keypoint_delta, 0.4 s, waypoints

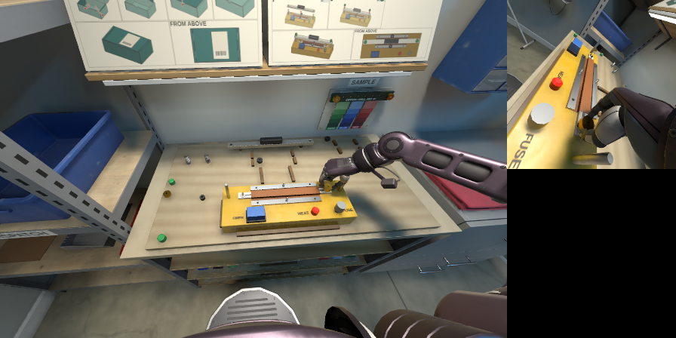R 234 437 310, 0 100 0, -96 0 27, 11, tips 13 23 104, 13 55 105, 6 38 58, -9 35 52, -18 34 47. Base. Camera 542, 0 75 66, 100 0 0

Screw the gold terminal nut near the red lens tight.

R500500500507499498494499501t497495500i503505500m500500499r500500500l500500500
